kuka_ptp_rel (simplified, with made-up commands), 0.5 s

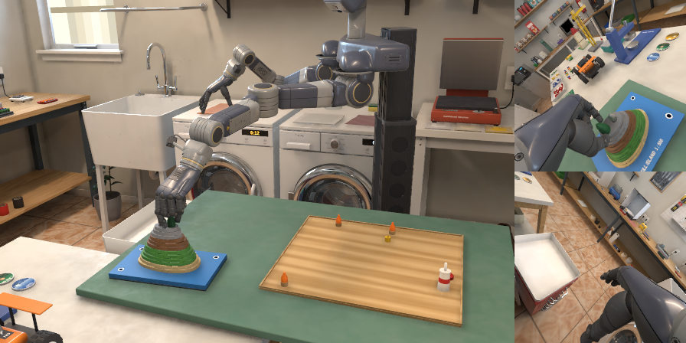R joints 39 75 -59 101 49 -98 43, 540 -174 243, 0 0 -100, 100 0 0, 96, tips 15 -12 123, 21 106 124, 4 106 125, -13 107 122, -28 104 102. L joints 21 89 96 35 -87 -47 -7, 614 642 141, 5 1 -100, -63 -78 -4, 12, tips 15 -30 124, 15 -70 125, 7 -44 68, -10 -42 60, -22 -40 55. Torso joints 559. Base. Camera 403 1785 657, -1 -94 -33, -100 2 -3

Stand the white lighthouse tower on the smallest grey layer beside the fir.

L: PTP_REL {A1 -1.06, A2 4.16, A3 1.16, A4 3.02, A5 -2.51, A6 -2.11, A7 -1.48}
L: GRIP(21.4)
L: SET_thumb({thumb_x 0.0, thumb_y 3.3, thumb_z 0.0})
L: SET_middle({middle_x -1.0, middle_y 0.2, middle_z 5.1})
L: SET_ring({ring_x 0.1, ring_y 0.1, ring_z 2.7})
L: SET_little({little_x 0.7, little_y 1.0, little_z 2.4})
